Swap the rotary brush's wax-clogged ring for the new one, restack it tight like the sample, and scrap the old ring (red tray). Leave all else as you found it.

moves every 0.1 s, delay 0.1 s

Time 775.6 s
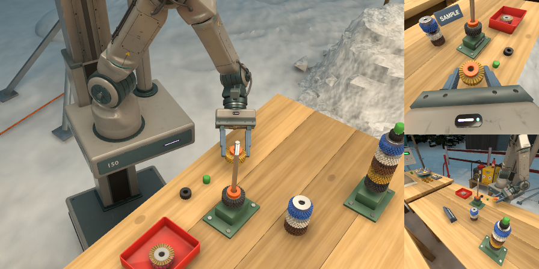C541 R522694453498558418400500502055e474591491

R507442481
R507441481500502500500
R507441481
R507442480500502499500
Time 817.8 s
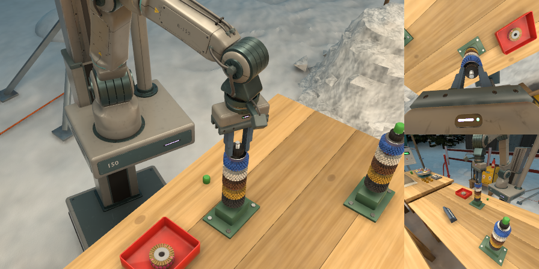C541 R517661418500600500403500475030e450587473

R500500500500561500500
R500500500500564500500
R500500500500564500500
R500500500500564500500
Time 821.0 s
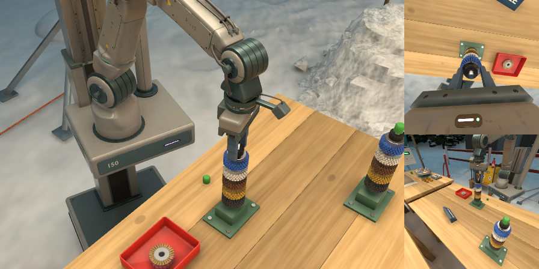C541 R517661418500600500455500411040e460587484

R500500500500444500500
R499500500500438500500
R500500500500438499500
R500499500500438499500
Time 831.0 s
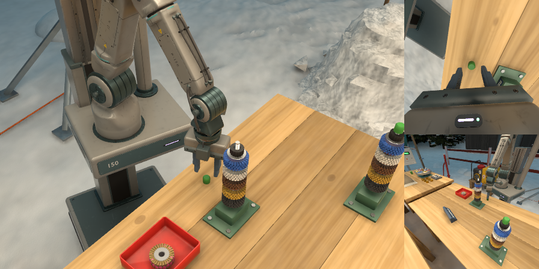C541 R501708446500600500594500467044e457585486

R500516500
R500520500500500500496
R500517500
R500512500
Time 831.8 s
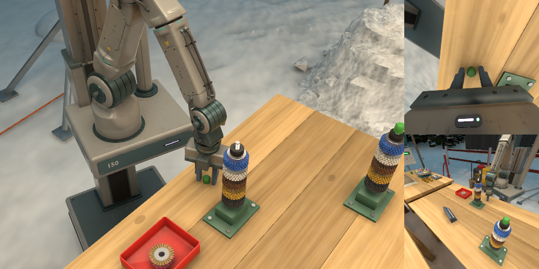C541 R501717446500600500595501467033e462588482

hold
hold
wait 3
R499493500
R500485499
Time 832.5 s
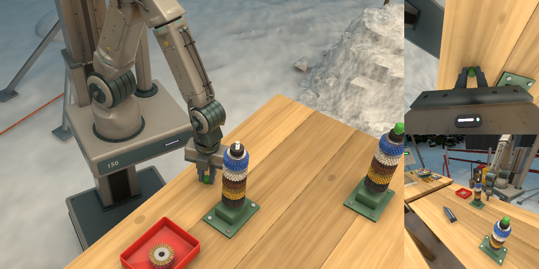C541 R501716446500600500595500467019e461588483

R501474498500498500500
R502466496500496501500
R505454492500493500500
R507445488500489500500
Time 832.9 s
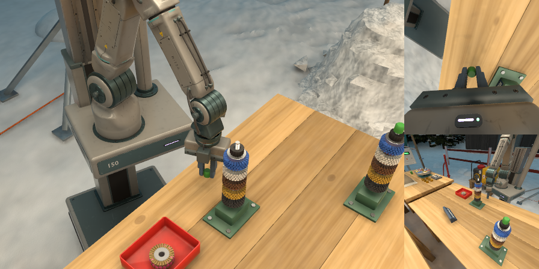C541 R501705445500600500596500471019e454584488

R509438485500487500500
R509435483500486500500
R509434483500486500500
R509435483500485500500
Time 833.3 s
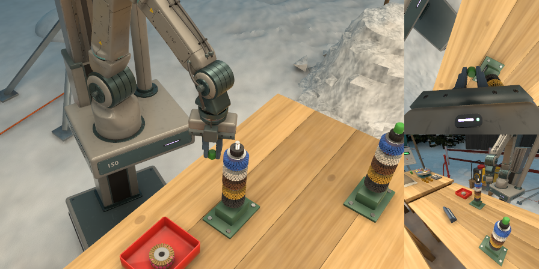C541 R505680439501600500599499488019e446582493

R510439482500485501500
R512445480500483500500
R516457474500478500500
R519469468500473500500
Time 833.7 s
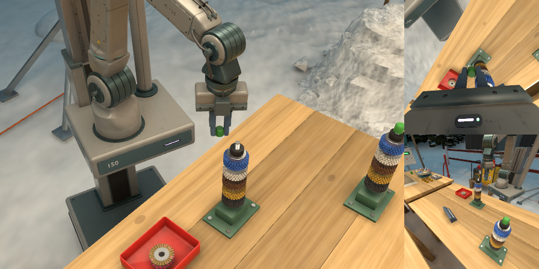C541 R509656431500600500599500511019e448582491

R519481467500473500500
R516491472500476500500
R510500482500484500500
R506507491500492500500
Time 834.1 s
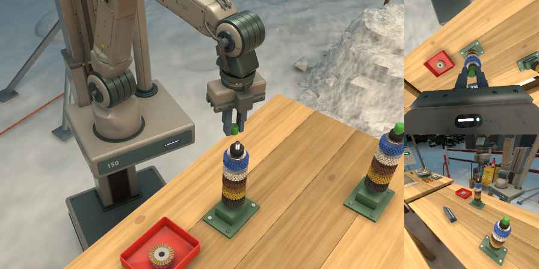C541 R515649419500600500590500544019e455586482

R502507497
hold
hold
hold
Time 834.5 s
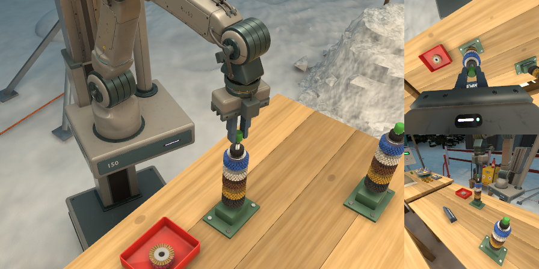C541 R516651418500600500588500548019e456586482

hold
R500504500
R500507500
R500510500
R500510500
R500511500
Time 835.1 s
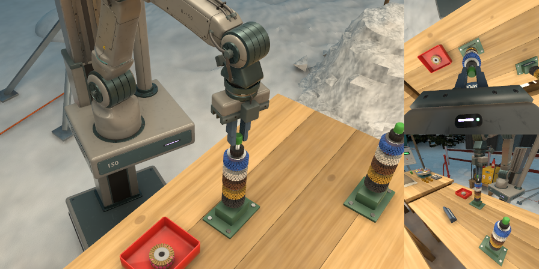C541 R516655418500600500588500547019e456586481

R500510500
R500510500
R500513500
R500516500
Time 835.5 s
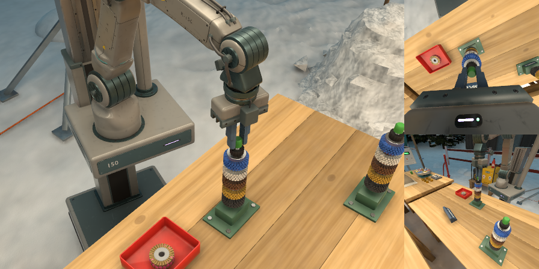C541 R516656418501600499588500547019e456586481

R500518500
hold
hold
hold
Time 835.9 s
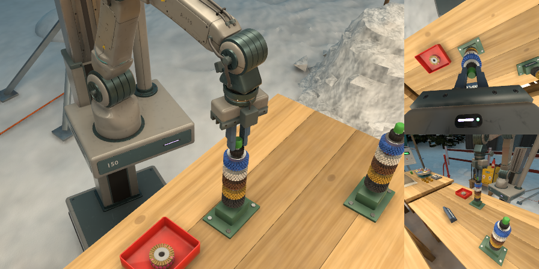C541 R517657418501600499588500548020e456586481

R500510500
R500506500
R500502500
R500499500
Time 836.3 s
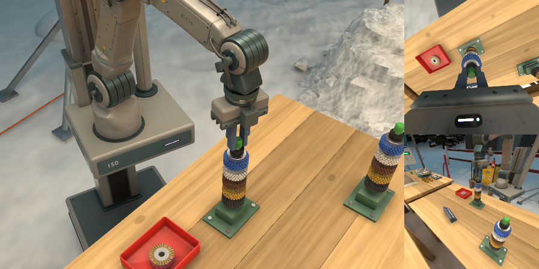C541 R517657418500600500588500548019e456586481

R500498500
hold
hold
R500500500
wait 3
R500500500500500500521
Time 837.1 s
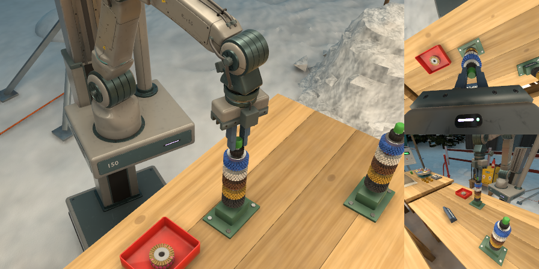C541 R517657418500600500588500548019e456586481

hold
hold
hold
R500498500
R500491500
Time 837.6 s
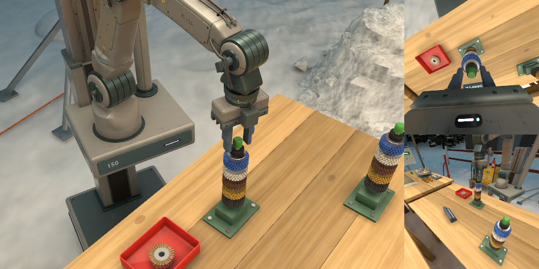C541 R517657418500600500588500548040e456586481

R499483500500500500509
R498475502
R494472505500500500506
R488476512
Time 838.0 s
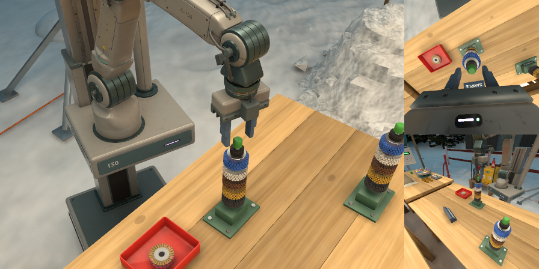C541 R516649418500600500588500548054e455586483

R479482521500500500508
R469487531
R464488536500500500506
R465489535
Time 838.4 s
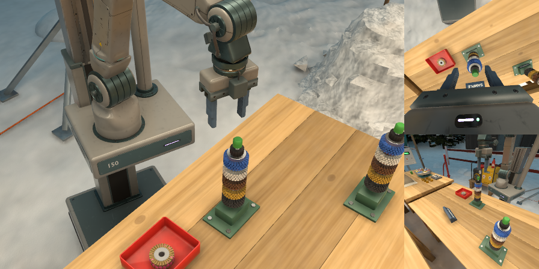C541 R507642428500600500588500548068e444581494

R471491529
R480495520
R488497512
R495499505
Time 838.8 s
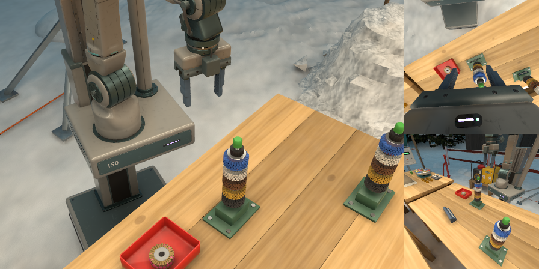C541 R496639439501600500588499548068e434580502

hold
hold
hold
hold
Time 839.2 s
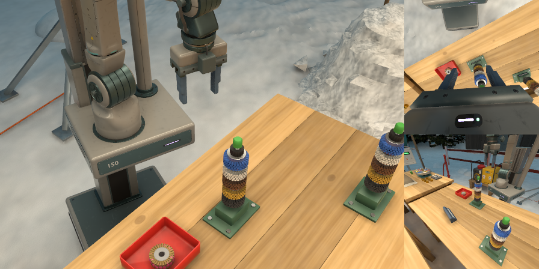C541 R496639439500600500588499547068e434580503

hold
hold
hold
hold
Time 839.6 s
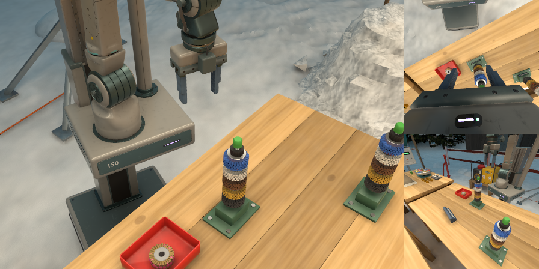C541 R496639439500600500588499547068e434580503

hold
hold
hold
hold
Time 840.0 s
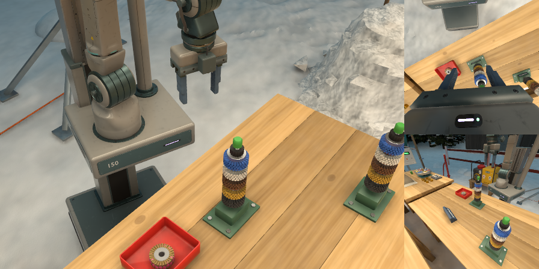C541 R496639439500600500588499547068e434580503

done
